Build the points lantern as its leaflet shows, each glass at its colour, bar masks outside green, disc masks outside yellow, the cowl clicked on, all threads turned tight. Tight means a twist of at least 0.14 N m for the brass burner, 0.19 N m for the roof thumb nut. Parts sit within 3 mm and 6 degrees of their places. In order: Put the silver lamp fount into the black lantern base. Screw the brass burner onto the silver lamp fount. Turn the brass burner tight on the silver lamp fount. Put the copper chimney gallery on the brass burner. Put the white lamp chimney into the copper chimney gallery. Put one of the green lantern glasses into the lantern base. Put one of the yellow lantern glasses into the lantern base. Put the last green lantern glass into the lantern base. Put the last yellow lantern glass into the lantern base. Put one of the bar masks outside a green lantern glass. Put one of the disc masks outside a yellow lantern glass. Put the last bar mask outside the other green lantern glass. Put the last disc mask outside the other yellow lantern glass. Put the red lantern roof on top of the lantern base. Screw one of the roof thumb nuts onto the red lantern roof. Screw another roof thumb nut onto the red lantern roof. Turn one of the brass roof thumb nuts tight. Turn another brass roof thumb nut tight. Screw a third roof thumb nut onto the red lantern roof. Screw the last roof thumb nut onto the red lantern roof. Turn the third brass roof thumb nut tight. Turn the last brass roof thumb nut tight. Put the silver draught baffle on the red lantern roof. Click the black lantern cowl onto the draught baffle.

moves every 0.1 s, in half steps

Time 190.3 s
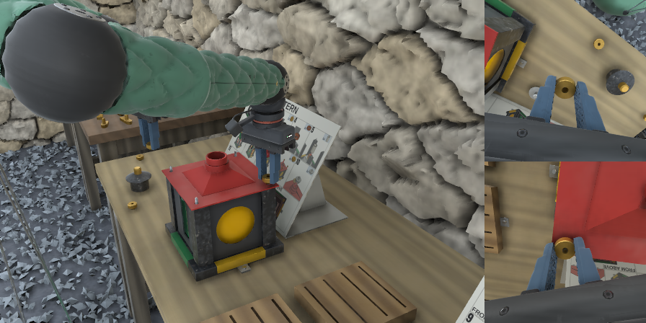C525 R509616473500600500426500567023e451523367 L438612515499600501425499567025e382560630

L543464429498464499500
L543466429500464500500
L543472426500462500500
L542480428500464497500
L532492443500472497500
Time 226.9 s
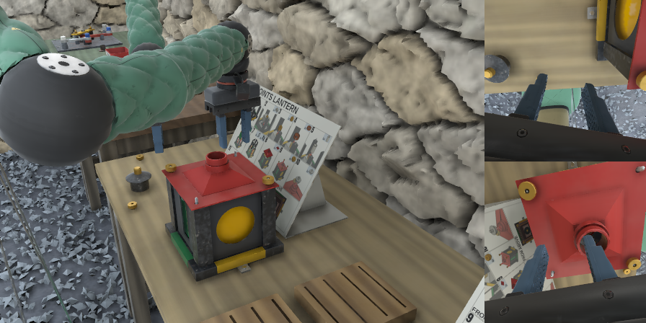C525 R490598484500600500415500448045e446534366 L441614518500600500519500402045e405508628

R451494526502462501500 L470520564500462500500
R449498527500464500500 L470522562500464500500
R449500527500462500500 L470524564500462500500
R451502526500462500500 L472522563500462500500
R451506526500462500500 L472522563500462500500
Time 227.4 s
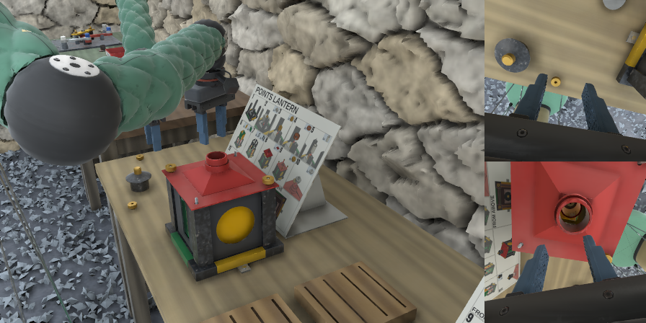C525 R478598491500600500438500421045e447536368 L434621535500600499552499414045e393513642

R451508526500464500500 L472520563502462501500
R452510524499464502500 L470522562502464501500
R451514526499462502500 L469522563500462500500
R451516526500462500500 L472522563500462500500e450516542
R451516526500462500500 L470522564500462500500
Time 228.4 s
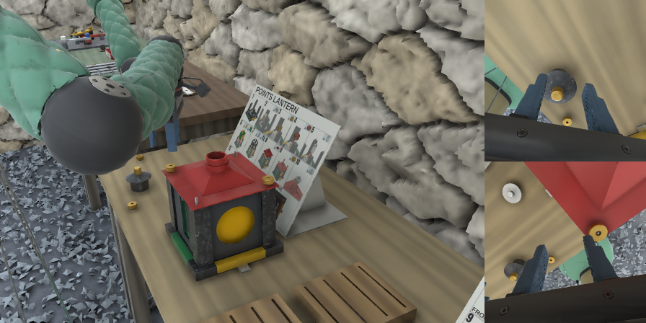C525 R454607504500600500499500400045e451545379 L421633566500600500593500464045e363523666

R451532526500462500500 L472522563500464500500e445512529
R451538526500462500500 L470522562500462500500e447510528
R451544526500464500500 L472522563500462500500
R452546524500464500500 L472522563500462500500
R451548526500462500500 L472522563500462500500
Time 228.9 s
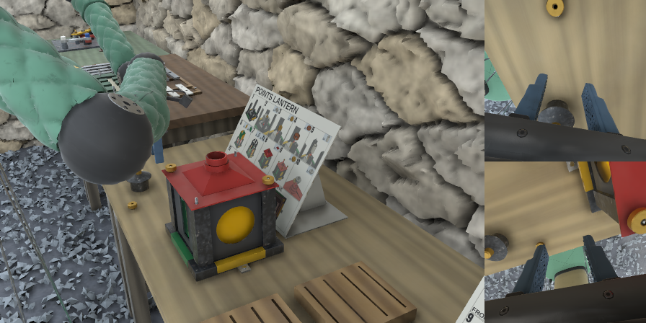C525 R440619512500600499537500407045e451553387 L413640585500600500600500503045e346525674

R454548526500462500500 L470522562501464498500
R451552526500462500500e504528541 L470522564501462498500
R451550526500462500500e504526541 L470522562500464500500
R451550526502462501500e503528542 L475518556500468500500
R451552526500462500500e502530544 L480514544500474500500
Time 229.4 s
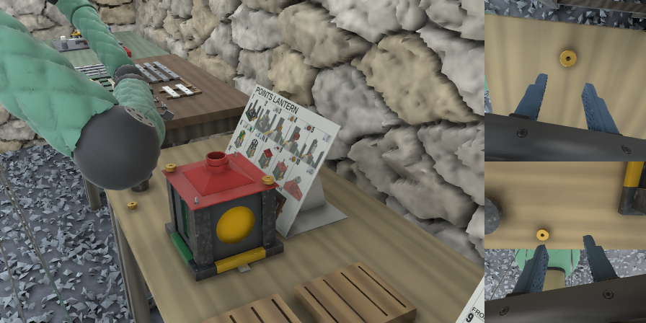C525 R428633519499600499567500426045e452560396 L406646601500600500594500535045e330528680

R453550523501464498500 L489506522500484500500
R452548524501464498500 L496500507
R460544518500468500500
R468534515500474500500
R481518507502484501500
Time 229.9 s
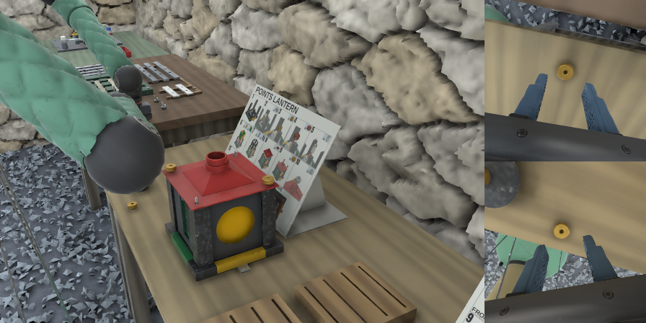C525 R417646525500600499586499449045e451567406 L405647605500600499591500541045e327528681

R492504503
R498498499500500500500
hold
hold
hold
R500500497
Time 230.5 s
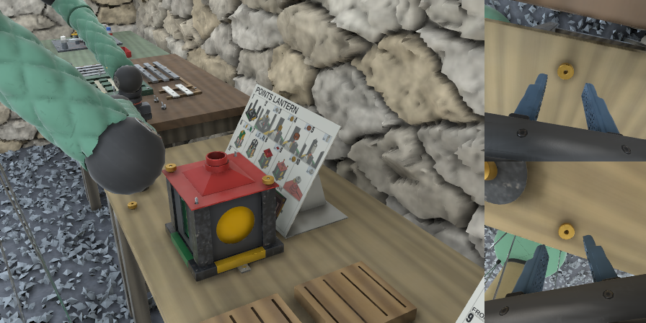C525 R416646525500600500587500451045e451568407 L405647605500600500591500541045e327528681

R501502496 L498498496
L500496494
hold
hold
L498498499
R500500497 L498500499
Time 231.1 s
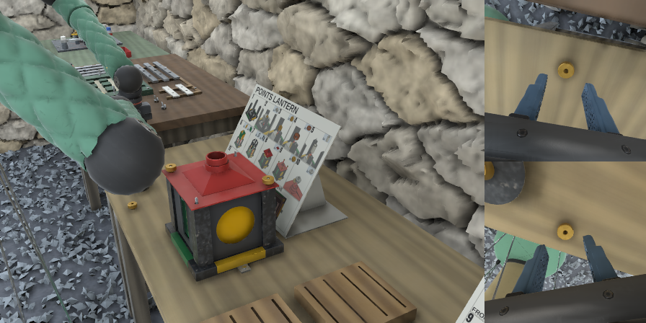C525 R417647525500600500587500451045e451568406 L405647604500600500591500541045e328528681

R500514497 L498514499
R498530499 L498530499
R497540497 L498540499e522520487
R498542499 L498544499
R500540497e496510510 L501540498
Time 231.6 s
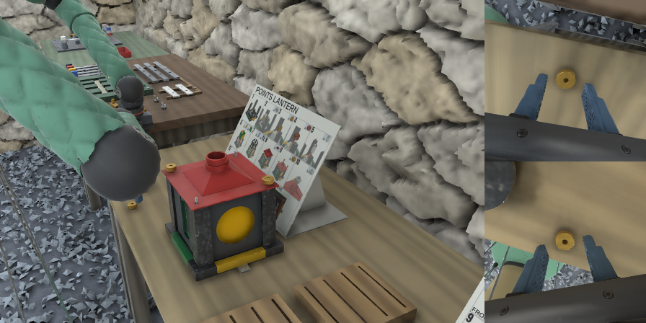C525 R417656525500600500587500451045e449571407 L405657604500600499591500541045e330532679

R498532499 L498532499
R498520499 L498520499
R496510499 L497510497
R498502499
hold
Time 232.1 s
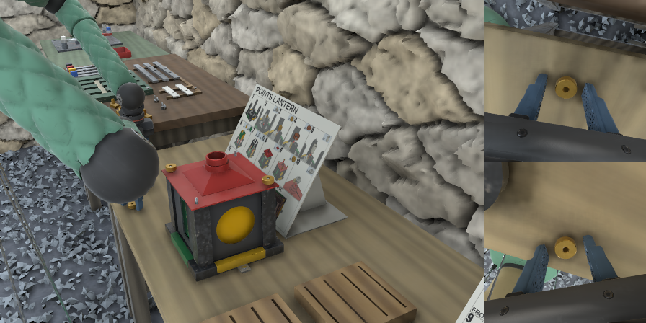C525 R416661525500600500587500451045e448572408 L405661604500600500591500541045e331535677

R501498498500500500460 L501498498500500500460
R498498499500500500460 L500498500500500500460
R498498499500500500460 L498496499500500500460
R498498499500500500466 L497496497500500500464
hold
hold
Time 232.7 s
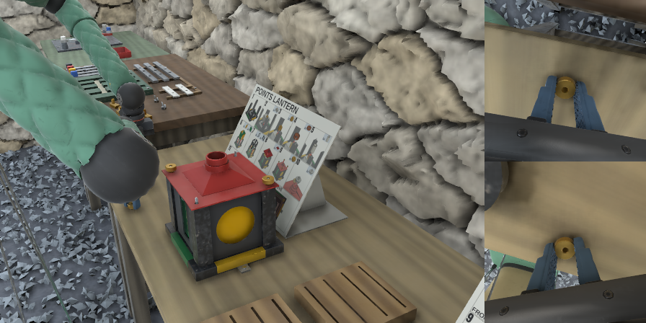C525 R416661525500600499587500451023e448572408 L405661604500600499591500541023e331535677

R500494497 L500494497
R501478496500498500500 L500478497
R505458491500496500500 L505458494501496498500
R513434479500488500500 L518438479501488498500
R525416466500478500500e530440465 L531426461500480500500e534484495
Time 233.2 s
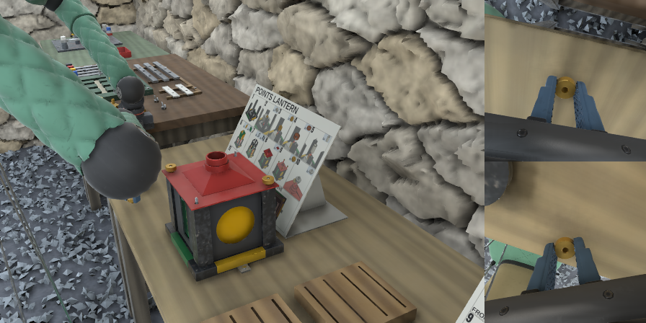C525 R417655524500600499588500453023e450568405 L406655603501600500590500543023e331532678

R537408452500470500500e534422455 L549432444500470500500e554494484
R542414443500466500500e528420447 L557450435502466501500
R543416442500464500500e522420442 L559462432502464501500
R544414440499464502500 L561462431500462500500
R542416443499464502500 L556462432498462499500
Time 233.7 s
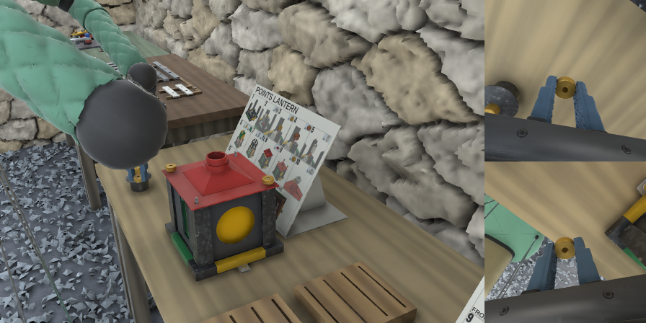C525 R429630509500600500599500484023e456547390 L422640586500600500572500570023e345534672

R543414442500462500500 L559462432498462499500
R542418443500462500500 L558462434500462500500e571516456
R544426443500464500500 L558462434500462500500e571514453
R543440445500464500500 L558464437501464498500e566514452
R544454443498464499500 L558464437501464498500e565516450
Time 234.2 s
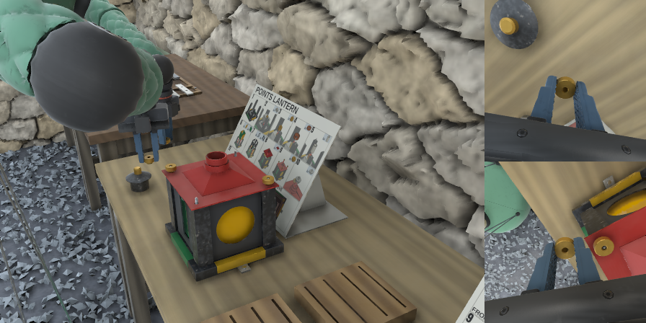C525 R441611493500600500598500519023e453527371 L438631568500600500543500590023e362538661

R542470443498462499500 L557462435500464500500e565514448
R543480442500462500500 L559462435498462499500e564514445
R543488442500462500500 L559462435500462497500
R544494443500462500500 L557462435501462498500
R543494445498462499500 L557462435500462500500
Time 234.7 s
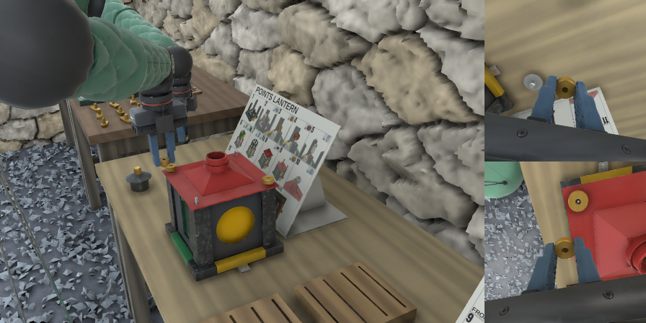C525 R453606478500600500586500551023e445515357 L454622551500600500510500600023e377540648

R542494443498464499500 L557464435500464500500
R543494442500462500500 L559462435498464499500
R543496445500464500500 L557462435498464499500
R544494443501462498500 L557462435500462500500
R542494443498464499500 L557462435501462498500
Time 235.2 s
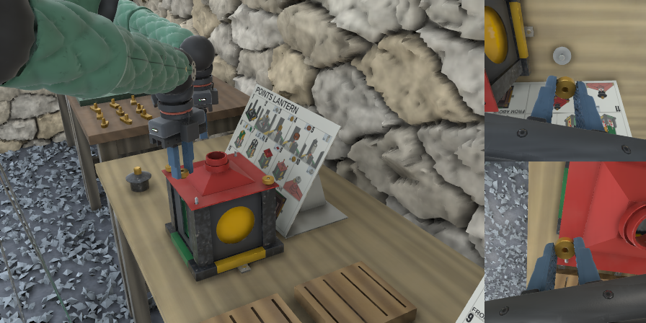C525 R465606462500600500564500577023e436508347 L470613533499600500476500597023e391542631

R535494451498468499500 L558462434501462498500
R525496466500476500500 L557464435501464498500
R513496482500486500500 L558472437498462499500
R501496496 L556480440498464499500
L543490450501472498500
